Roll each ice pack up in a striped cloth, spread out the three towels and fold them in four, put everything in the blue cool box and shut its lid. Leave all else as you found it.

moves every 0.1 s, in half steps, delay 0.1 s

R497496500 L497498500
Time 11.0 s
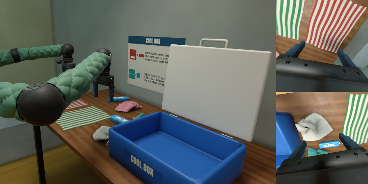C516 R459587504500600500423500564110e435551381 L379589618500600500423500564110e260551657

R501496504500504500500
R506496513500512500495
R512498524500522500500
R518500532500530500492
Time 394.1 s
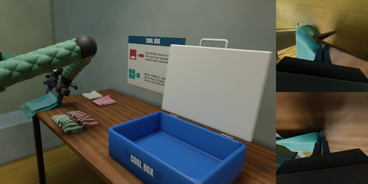C516 R364628597464593495570523433005e436520499 L326628639468590470567544560003e218558662

R536500532 L536502530
R536502532 L536502530
R537502531 L537502531
R536502530 L535500531
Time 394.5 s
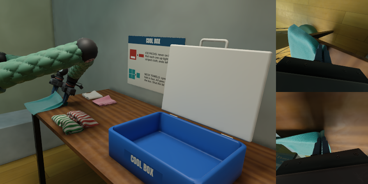C516 R372628605464593495570523433005e437523501 L334629646468590470567544560003e226559662

R537502531 L536500530e557504498
R537502531 L537500531
R537500531 L537500531
R536502530e494524526 L535502531
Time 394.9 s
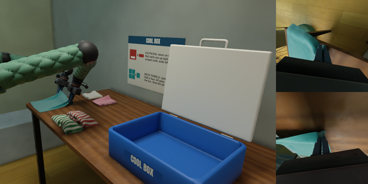C516 R380629612464593495570523433005e437527503 L342629653468590470567544560003e234559662

R533502529e494524526 L536500530
R529500525e495524525 L529500525
R522498516e496522522 L522500516
R511498506 L511498506
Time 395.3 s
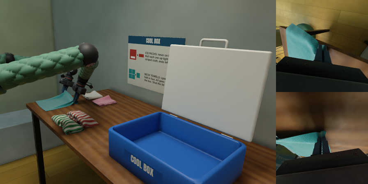C516 R387630618464593495570523433005e436529507 L349630659468590470567544560003e241560661

R503498500
hold
hold
hold
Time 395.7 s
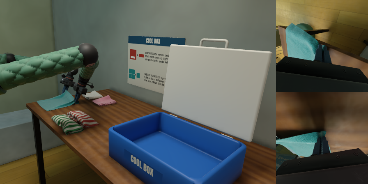C516 R387630619464593495570523433005e436529507 L350630660468590471567544560003e243561661

hold
R500498500 L500498500
R500498500 L500498500
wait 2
R500500497 L503498500501500502500
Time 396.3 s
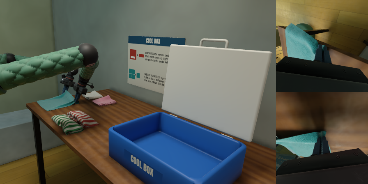C516 R387631619464593495570523433005e436530507 L350631660468590471567544560003e243561661

R500504497 L504500502
R502504496501502502500 L505500503
R502502496501502502506 L504500502500500500505
R503500495 L503498500
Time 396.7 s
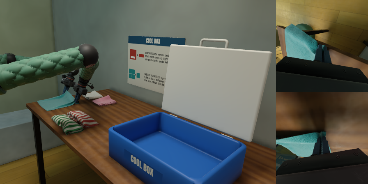C516 R388632619463593496570524432005e436530507 L351631661467590471567544560003e244561661

R502498493500500500514 L502496499500500500505
R503496492
R503496492500500500506 L502496499500500500504
R506498492 L503496500
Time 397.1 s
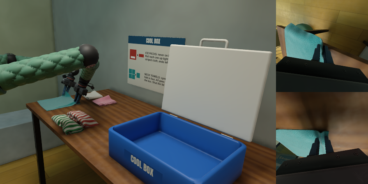C516 R388632618463593496570524432024e437531506 L351631662467590471567544560016e244561661

R506496492500500500505 L504496502500500500504
R506492492 L508492506
R506486492502498499504 L511488509502500499505
R508480491505492496500 L512482508503500497500
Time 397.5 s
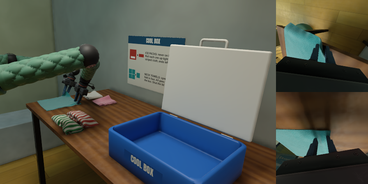C516 R390631617463593495570524432033e437530505 L353631663467590471567544560025e246561661

R506472492506486492500 L511474506506500495505e519492497
R505460493509478489500 L510460505509500492500e509484498
R502448493512472484505 L507448505511500488504e502476499
R501454489512468484500 L505454503511500488500
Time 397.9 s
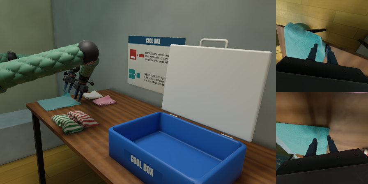C516 R391625615470595497579523443038e437526503 L355625665471593475568538562034e246558660

R501462492512468487500 L504464502509500489500
R500478494509466489500 L506478500508500491500
R500488494506464492500e495500515 L503488497508500493500
R498492494505464493500 L502492496508500493500
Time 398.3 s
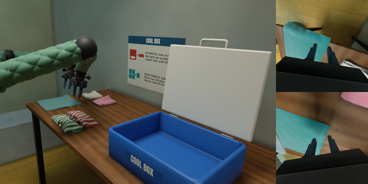C516 R391619614480598498592519466039e436521500 L356619665479596481571529564034e242554661

R496492493505464493500 L500490494506500492503
R496494493503464495500 L498490491506500492500
R498492494503462495500 L498490491506500492500
R499492493505462493500 L496492490508500493500
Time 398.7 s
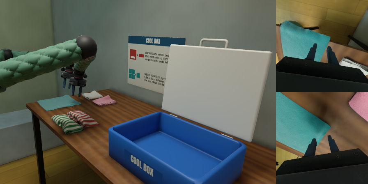C516 R391618613484599496599515492039e436520501 L356617665484598486572521566037e239553661

R499492493506464495500 L495494488508500493500
R500494494506466495500 L495492488506500492500
R499494496505464493500 L494492487506500492500
R496494495505464493500e496510517 L493494485506500492500
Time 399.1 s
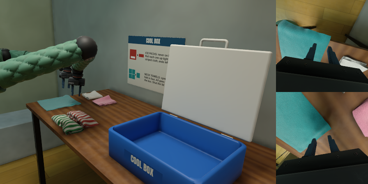C516 R391617612490599497598511519039e436521500 L355617663489599491573514566037e235552661

R496494495503464495500 L491496484508500493503
R499496496503462495500 L489496481508500493500
R499496496506464495500 L489496481506500492500
R499496496506464495500e498508510 L487496479506500492500
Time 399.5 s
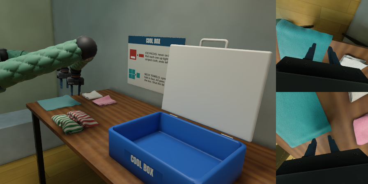C516 R390616612495600497589506545039e436521501 L353616660495600496574507567040e230552661

R497496497505466493500 L487496479506500495500
R497496500503470495500 L489496481505500496500
R499498498503480497500 L493496485505500496500e500498500
R500498497502490499500
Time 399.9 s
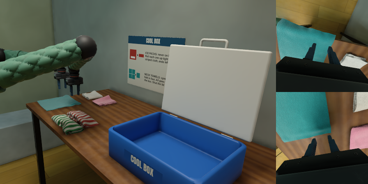C516 R389616612499600500576501565039e436520501 L351616656499600500574501567040e225552662

L499496496
hold
R502498499500500500500
hold
hold
